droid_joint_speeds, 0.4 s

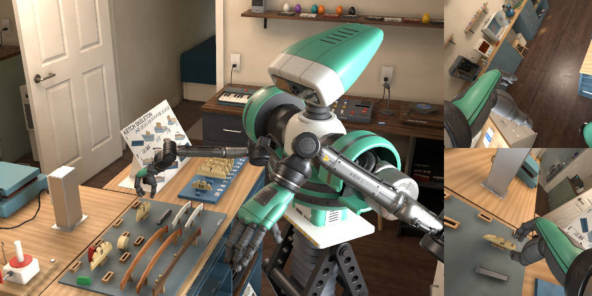R joints -25 36 35 100 22 -63 35, 313 -613 104, -1 -1 -100, 63 -78 0, 28, tips 15 25 124, 23 69 126, 6 68 125, -10 40 66, -22 39 59. L joints 50 88 -15 128 83 -94 46, 370 335 486, -1 0 -100, -99 -16 1, 96, tips 15 12 123, 21 -106 124, 4 -106 125, -12 -107 122, -28 -104 102. Torso joints 443. Base. Camera 772 1052 1074, -38 -82 -42, -91 42 -1

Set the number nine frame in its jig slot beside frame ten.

[0.06, 0.07, -0.10, -0.14, 0.16, 0.17, -0.22, 0.71, 0.000, 0.000, 0.000, 0.000, 0.000, 0.000, 0.000, 0.000, 0.000, 0.000, 0.000, 0.000, 0.000, 0.000, 0.000, 0.00, 0.01, 0.00, 0.00, 0.01, 0.01, 0.00, 0.00, 0.000, 0.000, 0.000, 0.000, 0.000, 0.000, 0.000, 0.000, 0.000, 0.000, 0.000, 0.000, 0.000, 0.000, 0.000, 0.000, 0.000, 0.000, 0.000]
